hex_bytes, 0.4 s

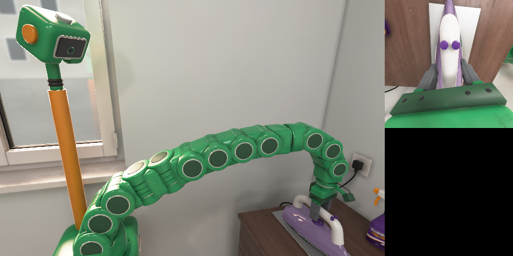R 491 553 667, 0 100 0, -88 -1 -47, 56. Camera 674, 0 29 96, 100 0 0

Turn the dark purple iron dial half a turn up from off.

8037FF8F97FB7FF7FE802
